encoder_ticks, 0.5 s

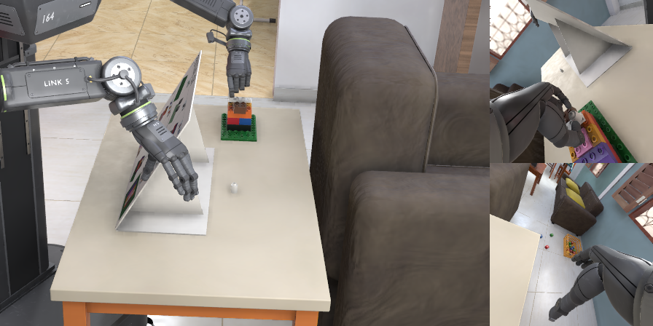R joints 54 58 -68 115 39 -68 59, 520 -227 242, 0 0 -100, 100 0 0, 81, tips 13 -10 103, 18 89 104, 3 90 105, -11 90 102, -24 88 86. L joints -46 56 28 86 108 -66 -99, 252 494 100, 2 -1 -100, -48 88 -2, 16, tips 15 -19 90, 15 -59 92, 5 -36 57, -9 -34 50, -19 -34 45. Torso joints 671. Base. Camera 1198 -1279 923, -40 80 -45, 88 47 5
2661,2710,1280,3356,2487,1269,2723,81,13,-10,103,18,89,104,3,90,105,-11,90,102,-24,88,86,1527,2682,2364,3032,3278,1296,924,16,15,-19,90,15,-59,92,5,-36,57,-9,-34,50,-19,-34,45,671,0,0,2048

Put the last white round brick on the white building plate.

2662,2709,1280,3355,2488,1269,2723,81,13,-10,103,18,89,104,3,90,105,-11,90,102,-24,88,86,1617,2779,2237,3124,3269,1264,924,16,15,-19,91,14,-59,92,5,-36,62,-9,-34,55,-18,-33,48,671,0,0,2048
